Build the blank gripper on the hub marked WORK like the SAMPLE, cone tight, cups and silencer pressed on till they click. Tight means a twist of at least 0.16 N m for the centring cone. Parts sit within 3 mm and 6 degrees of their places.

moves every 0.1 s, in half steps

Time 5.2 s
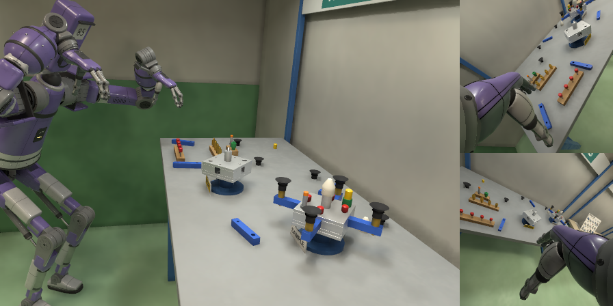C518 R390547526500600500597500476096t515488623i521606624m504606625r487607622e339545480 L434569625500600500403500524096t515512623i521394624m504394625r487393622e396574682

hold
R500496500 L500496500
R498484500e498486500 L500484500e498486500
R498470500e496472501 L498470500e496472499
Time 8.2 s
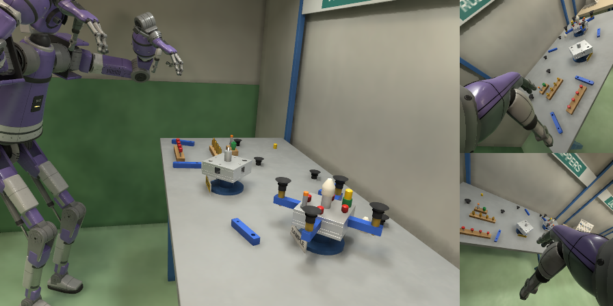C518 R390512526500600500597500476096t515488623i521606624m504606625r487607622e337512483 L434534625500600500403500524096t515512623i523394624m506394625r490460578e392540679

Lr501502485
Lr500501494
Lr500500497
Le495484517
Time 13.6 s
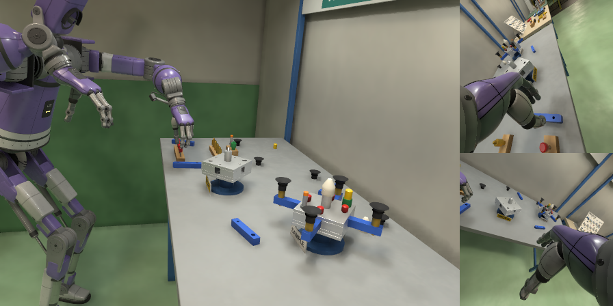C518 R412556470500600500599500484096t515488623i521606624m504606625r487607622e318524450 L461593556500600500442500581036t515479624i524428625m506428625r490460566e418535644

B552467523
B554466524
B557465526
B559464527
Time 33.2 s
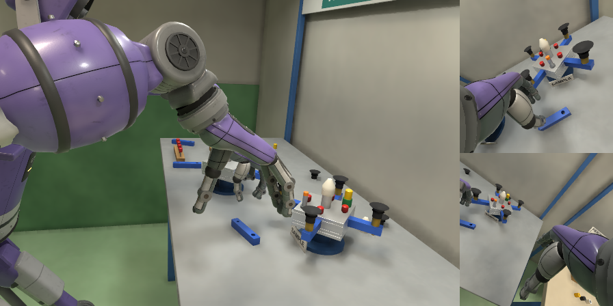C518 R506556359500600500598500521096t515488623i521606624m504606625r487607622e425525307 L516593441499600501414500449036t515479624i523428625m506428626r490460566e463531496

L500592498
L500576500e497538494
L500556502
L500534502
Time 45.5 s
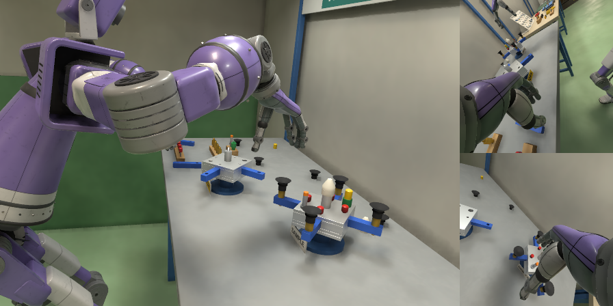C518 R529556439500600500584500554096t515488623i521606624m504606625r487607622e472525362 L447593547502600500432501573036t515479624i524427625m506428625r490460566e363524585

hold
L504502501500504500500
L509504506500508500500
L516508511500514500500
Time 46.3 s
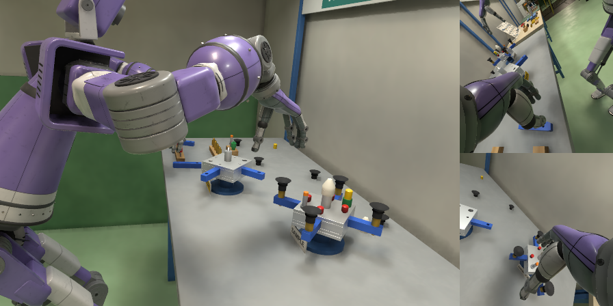C518 R529556439500600500584500554096t515488623i521606624m504606625r487607622e472525362 L453596551501600500448500585036t515479624i524427625m506428625r490460566e376526587

L543524525500538500500
L541526523500538502500e580514492
L541526523500538502500e581514487
L536526518502532500500
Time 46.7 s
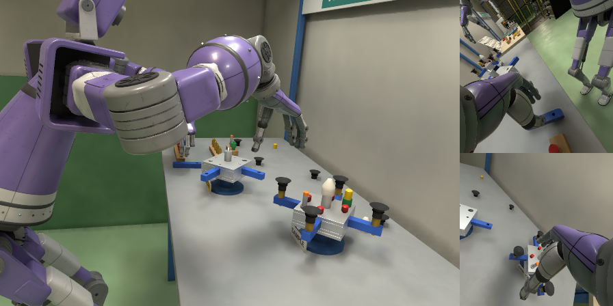C518 R529556439500600500584500554096t515488623i521606624m504606625r487607622e472525362 L463602557500600499477501597036t515479624i524427625m506428625r490460566e393529585

L527528515502524500500
L516526509500516500500
L507522505
L502514502502502500500
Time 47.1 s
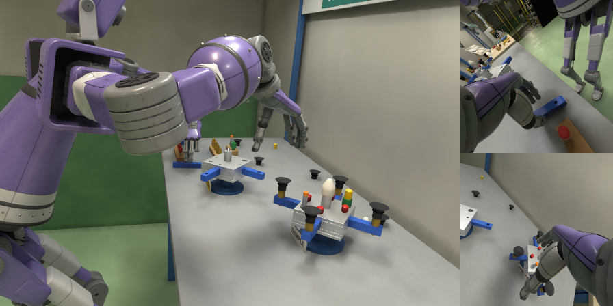C518 R529556439500600500584500554096t515488623i521606624m504606625r487607622e472525362 L467608559500600499490501600036t515479624i524427625m506428625r490460566e401533583

hold
hold
hold
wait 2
L500500502
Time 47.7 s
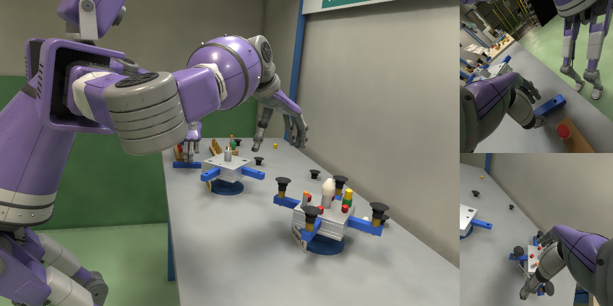C518 R529556439500600500584500554096t515488623i521606624m504606625r487607622e472525362 L467608559500600500490500600036t515479624i524427625m506428625r490460566e401533583

hold
hold
hold
L500512500
L500524498
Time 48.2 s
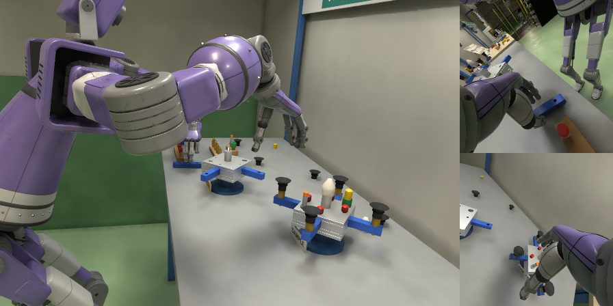C518 R529556439500600500584500554096t515488623i521606624m504606625r487607622e472525362 L467608559500600500490500600036t515479624i524427625m506428625r490460566e401534583

L500530498
L500526500
L500516500
hold
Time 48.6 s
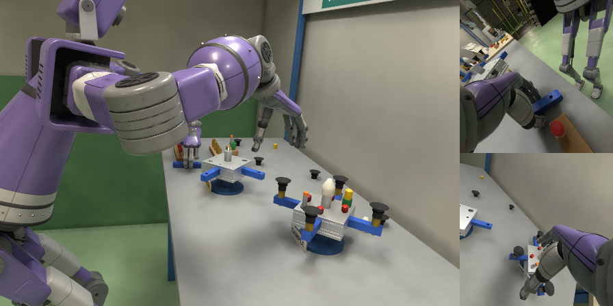C518 R529556439500600500584500554096t515488623i521606624m504606625r487607622e472525362 L467614559500600500490500600036t515479624i524427625m506428625r490460566e402537582

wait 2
Lt500495500i499505500m500505500
hold
Li500505500m500505500
Lt500496500i500505500m500505500
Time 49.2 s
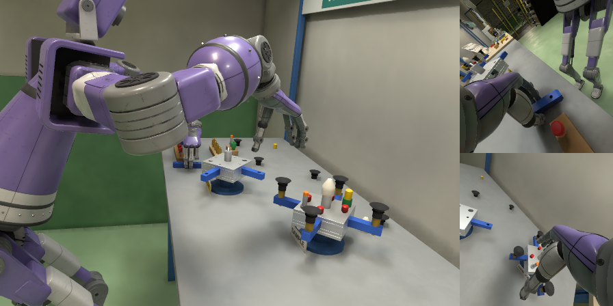C518 R529556439500600500584500554096t515488623i521606624m504606625r487607622e472525362 L467614559500600500490500600027t515474624i523432625m506433625r490460566e402537582

Li500505500m500505500
Lt500496500i500505500m500505500
Lt500496500i500505500m500505500
Lt500496500i500505500m500505500
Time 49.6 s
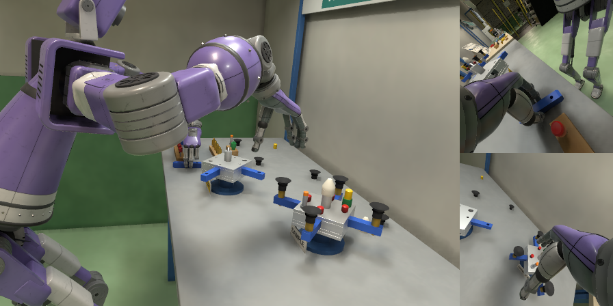C518 R529556439500600500584500554096t515488623i521606624m504606625r487607622e472525362 L467614559500600500490500600018t515471624i524438626m506438626r490460566e402537582

Lt500497499i500502499m500502499
Lt500490497i499504498m500504497r500500498
Lt501484494i499507497m500506496r500500497
Lt501483495m499507497r500500497
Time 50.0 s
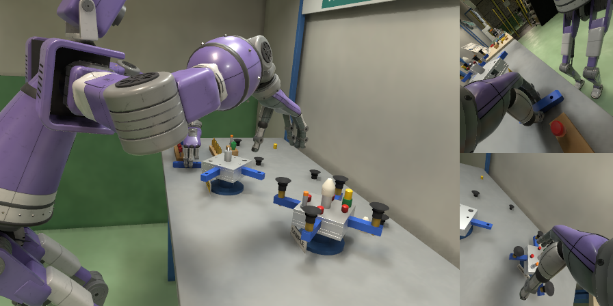C518 R529556439500600500584500554096t515488623i521606624m504606625r487607622e472525362 L467614559500600500490500600015t515469624i524439625m507439625r490460564e402537582

Li499508497m499508497r500500497
Lr500500497
L500494500t502484495r500500497
L500486500i498508498r500500497e498486500
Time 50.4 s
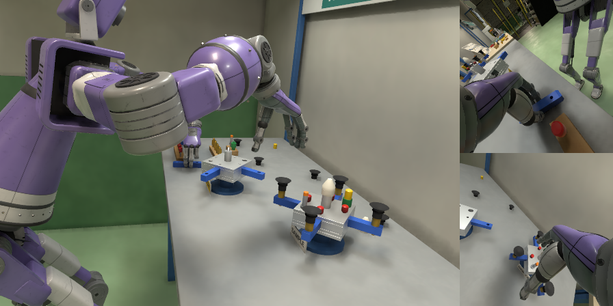C518 R529556439500600500584500554096t515488623i521606624m504606625r487607622e472525362 L467614559500600500490500600015t515469624i524439625m506439625r490460560e402537582

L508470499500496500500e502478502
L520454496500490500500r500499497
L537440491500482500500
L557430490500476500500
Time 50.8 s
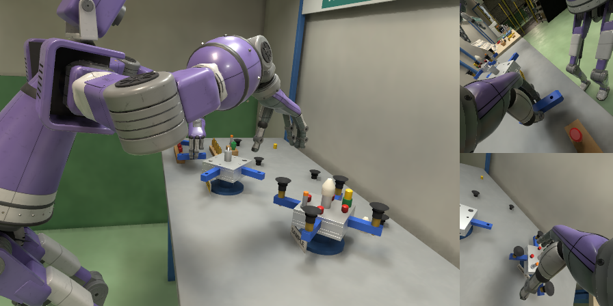C518 R529556439500600500584500554096t515488623i521606624m504606625r487607622e472525362 L473603558500600500481500598015t515469624i523439625m506439625r490459557e402532582

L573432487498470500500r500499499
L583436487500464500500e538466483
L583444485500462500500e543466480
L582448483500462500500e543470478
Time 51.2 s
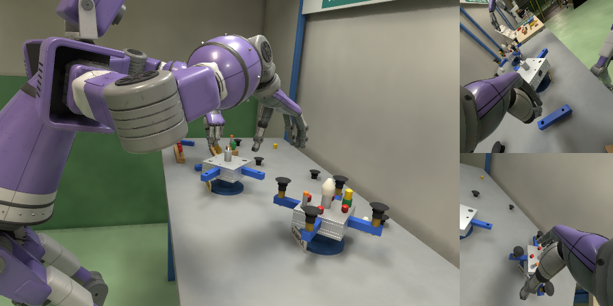C518 R529556439500600500584500554096t515488623i521606624m504606625r487607622e472525362 L490590555500600500456500590000t517457620i522446623m506446622r490458556e411525579

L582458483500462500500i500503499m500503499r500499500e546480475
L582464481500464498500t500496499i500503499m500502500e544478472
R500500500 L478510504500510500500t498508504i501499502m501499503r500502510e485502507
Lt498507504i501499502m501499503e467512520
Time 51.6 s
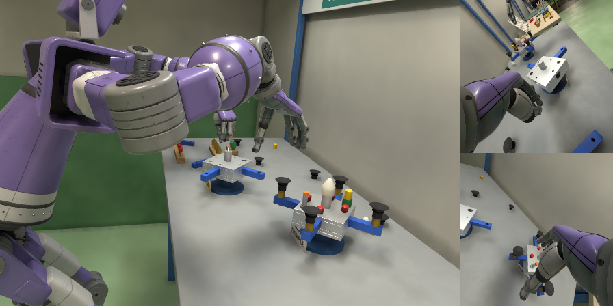C518 R530556439500600500584500554096t515488623i521606624m504606625r487607622e472524362 L495588554498600500449499586000t516459622i523445625m506446624r490459562e416522576

Lt499504503i501501501m500501502
Lt500498501i500504500m500503500
Lt500496500i500505500m500503500
L498504500500500500500t500504500i500495500m500493500
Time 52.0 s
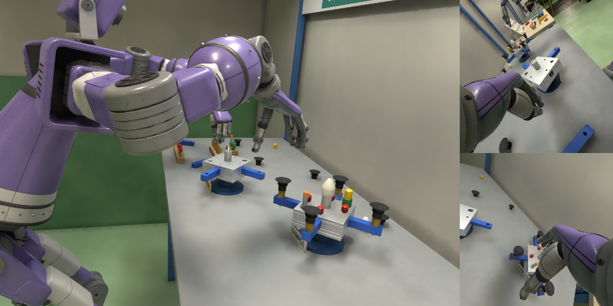C518 R529556439500600500584500554096t515488623i521606624m504606625r487607622e472525362 L494588554499600500451500587000t515460624i524448626m506448625r490460566e414523577

L493508507500496500500t500511500i500487500m500487500
L486516515500492500500t500516500i500482500m500482500
L478528524500488500500t500514500i500486500m500486500
L470540534500482500500i500492500
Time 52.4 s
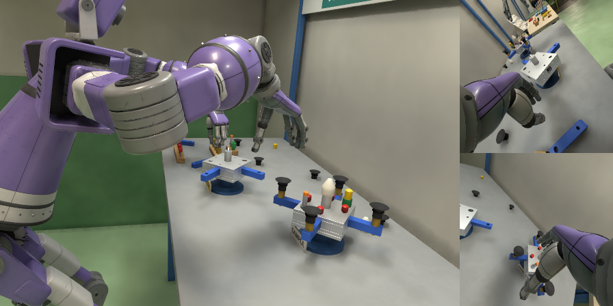C518 R529556439500600500584500554096t515488623i521606624m504606625r487607622e472525362 L491591557499600500446500584029t515475624i524431625m506431625r490460566e411524579

L461552544500476500500
L459560546500474498500
L464560539500478498500
L475552529502484500500e477518508
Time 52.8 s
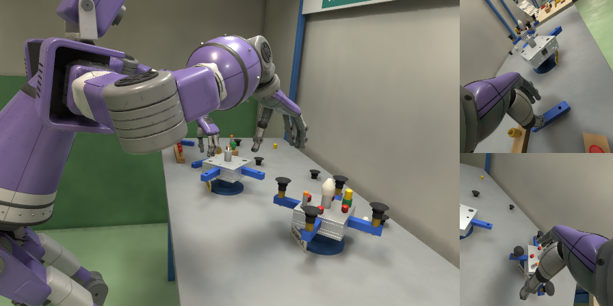C518 R529556439500600500584500554096t515488623i521606624m504606625r487607622e472525362 L483604566500600500431500573036t515478624i524428625m506428625r490460566e401530583

L488534514502492500500e494508503
L497522505
L498510500
hold
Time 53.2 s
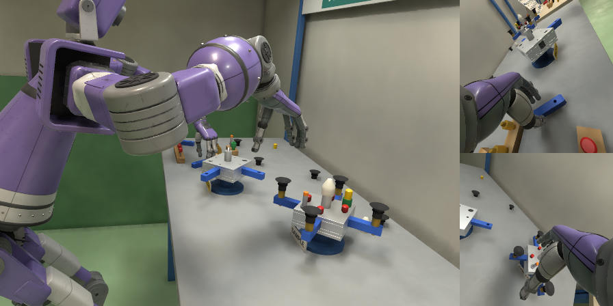C518 R529556439500600500584500554096t515488623i521606624m504606625r487607622e472525362 L482609568500600500430500571036t515478624i524428625m506428625r490460566e400531583

hold
hold
L502510500
L502522500
L500528502498500500500
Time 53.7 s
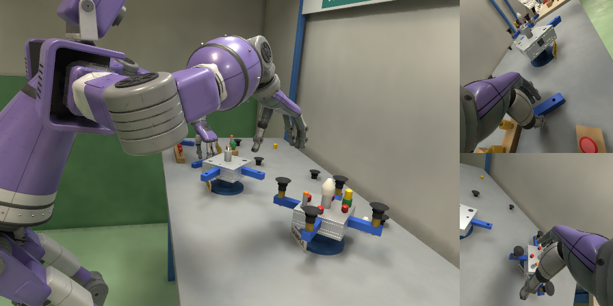C518 R529556439500600500584500554096t515488623i521606624m504606625r487607622e472525362 L482612568500600500430500571036t515478624i524428625m506428625r490460566e400533583

L500524502
L500516500500498500500
hold
hold
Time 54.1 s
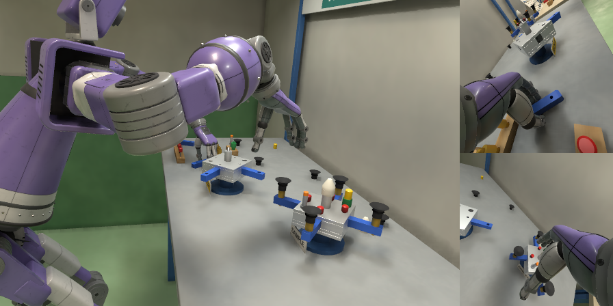C518 R529556439500600500584500554096t515488623i521606624m504606625r487607622e472525362 L482614568500600500429500570036t515478624i524428625m506428625r490460566e401535583

hold
Lt500495500i500505500m500504500
hold
Lt500495500i500506500m500504500
Lt500496500i500506500m500504500
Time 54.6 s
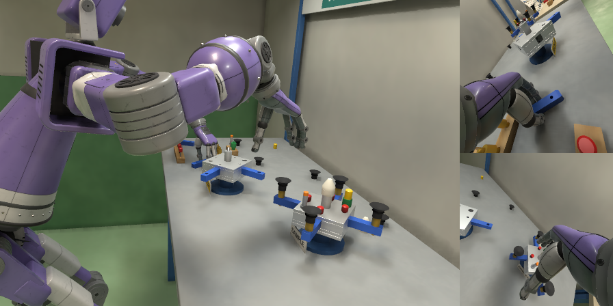C518 R529556439500600500584500554096t515488623i521606624m504606625r487607622e472525362 L482614568500600500429500570028t515474624i524432626m506431625r490460566e401535583

Lt500497500i500506500m500504500
Lt500497500i500506500m500504500
Lt500496500i500501499m500504500
Lt500501500m500504500
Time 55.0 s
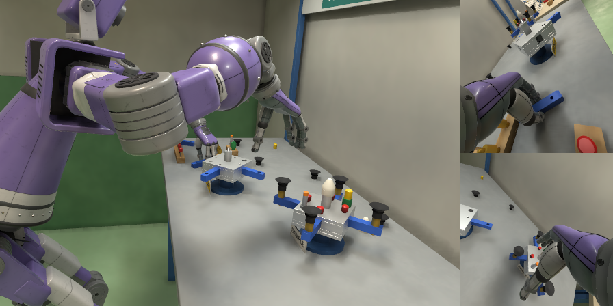C518 R529556439500600500584500554096t515488623i521606624m504606625r487607622e472525362 L482614568500600500429500570019t515471624i524438626m506436625r490460566e401535583

Lm500504500
Lt500497499i500501500m500501500
L500494500t501489497i499504499m500502498r500500498
L500482500t501482495i499507498m500505497r500500497
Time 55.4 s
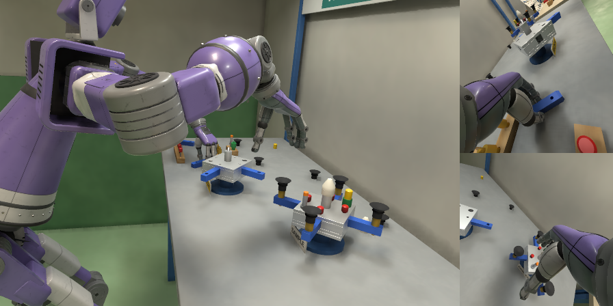C518 R529556439500600500584500554096t515488623i521606624m504606625r487607622e472525362 L482614568500600500429500570018t515471624i524438625m506438625r490460566e401535583

L502462500t501483495i499508498m499507497r500500497
L502440500r500500497e491462504
L506416499r500500497e492452503
L511400496i498508497r500500497e496446501
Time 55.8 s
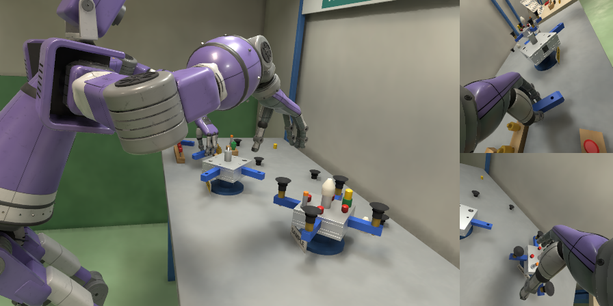C518 R529556439500600500584500554096t515488623i521606624m504606625r487607622e472525362 L483602568500600500429500570015t515468624i524438625m506438625r490459561e399528583

L521394490500498500500r500500497e502450498
L534392486500494500500e513448492
L549410479498492500500m500507497r500499497e536452483
L566434470498492500500e555468476
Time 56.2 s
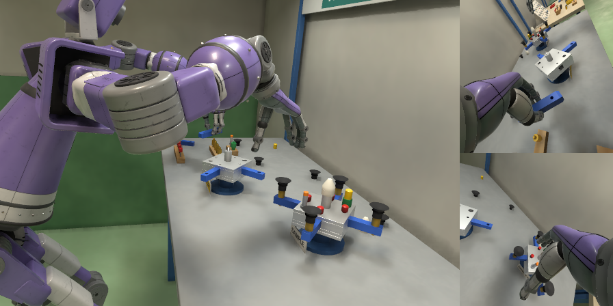C518 R529556439500600500584500554096t515488623i521606624m504606625r487607622e472525362 L489580565500600500427501568015t515469624i523439625m506438625r490459558e402517582

L581466463500490500500e570486469
L590500457502488500500r500499499e580498461
L593530453500486500500e585514454
L589552452500486500500e583530451
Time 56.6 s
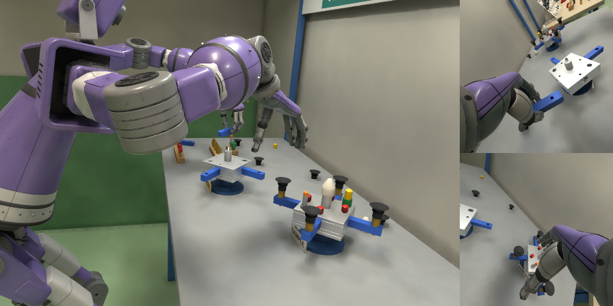C518 R529556439500600500584500554096t515488623i521606624m504606625r487607622e472525362 L508579556499600499421500562015t515469624i523439625m506438625r490458556e418516574

L579564453502488498500e575542452
L563572456502490498500e563544454
L546566459500492498500e548538461
L525550467502494498500
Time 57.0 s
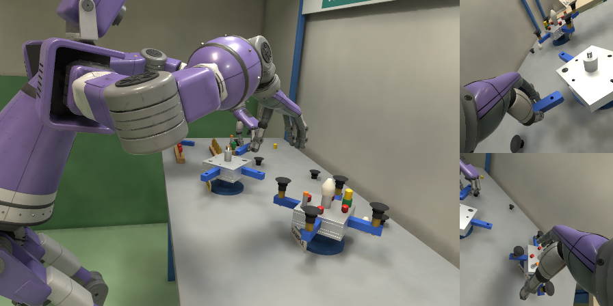C518 R529556439500600500584500554096t515488623i521606624m504606625r487607622e472525362 L522592546499600499417500556015t515469624i523439625m506438625r490458556e432525564

L507534472
L494514477
L491504485500500500500
L495498493
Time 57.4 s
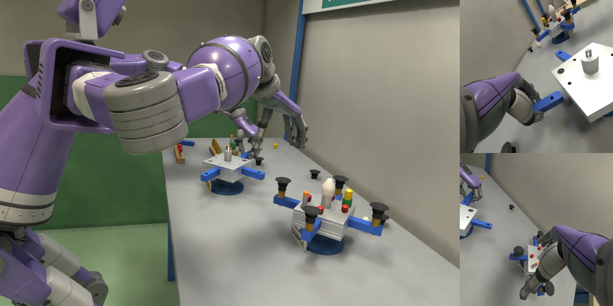C518 R529556439500600500584500554096t515488623i521606624m504606625r487607622e472525362 L522597542500600500416500554015t515469624i523439625m506438625r490458556e433525563

hold
hold
hold
L500500502496500501500
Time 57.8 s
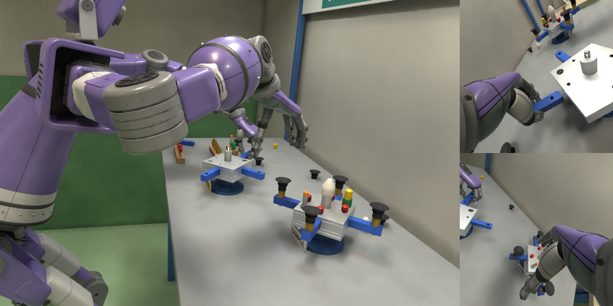C518 R529556439500600500584500554096t515488623i521606624m504606625r487607622e472525362 L522597541500600500416500554015t515469624i523439625m506438625r490458556e433525563

L498502500488500502500
L496502499486500502500
L495502495492500501500
L494500491
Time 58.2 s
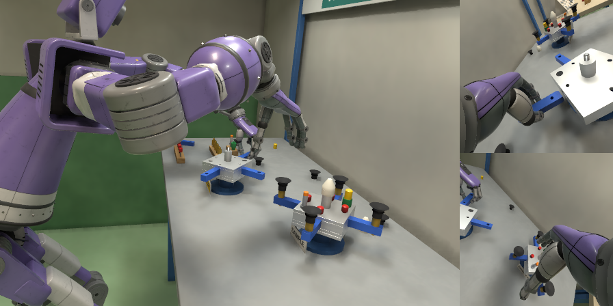C518 R529556439500600500584500554096t515488623i521606624m504606625r487607622e472525362 L521597540499600493416503554015t515469624i523439625m506438625r490458556e432528564

L492500489
L492498491
L494500491
L494500491
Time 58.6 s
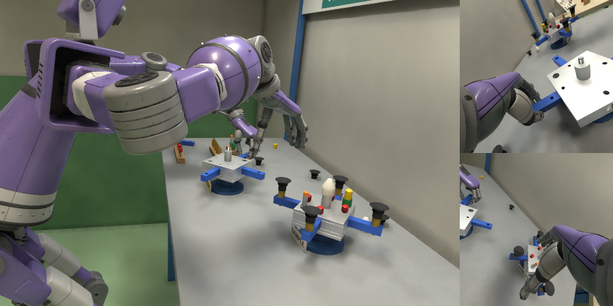C518 R529556439500600500584500554096t515488623i521606624m504606625r487607622e472525362 L519597539499600493416503554015t515469624i523439625m506438625r490458556e431527564

L494500489
L494498489
L494498491
L492498491
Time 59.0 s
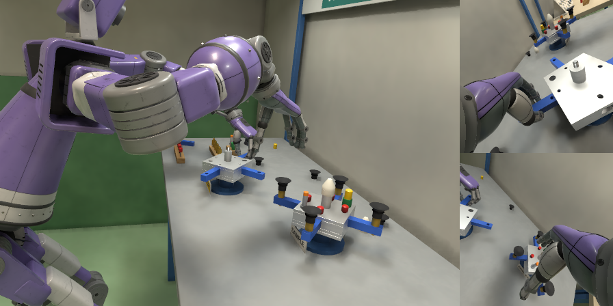C518 R529556439500600500584500554096t515488623i521606624m504606625r487607622e472525362 L518597536499600493416503554015t515469624i523439625m506438625r490458556e431526565

L492500491
L494500491
L494500491
L494500491
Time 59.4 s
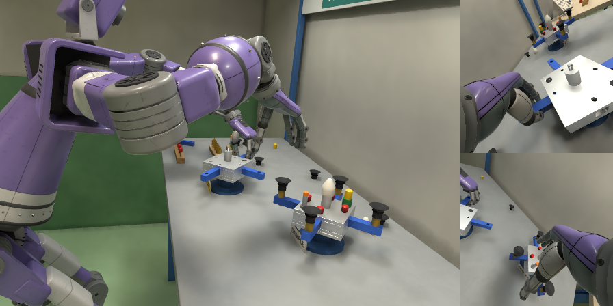C518 R529556439500600500584500554096t515488623i521606624m504606625r487607622e472525362 L517597534499600493416503554015t515469624i523439625m506438625r490458556e430525566

L494500491
L494498489
L494498489e496488501
L494500491e500486498
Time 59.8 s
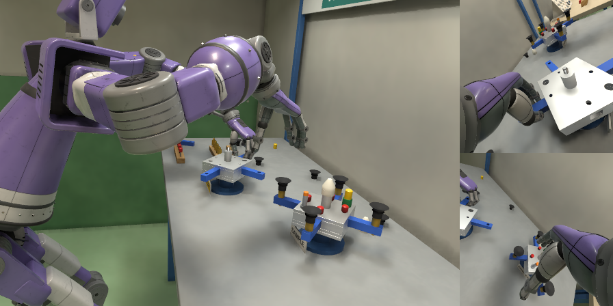C518 R529556439500600500584500554096t515488623i521606624m504606625r487607622e472525362 L515597532499600493416503554015t515469624i523439625m506438625r490458556e430523566

hold
hold
hold
Lt501493498i500504499m500504499
Lt501500500i500501500m500501500
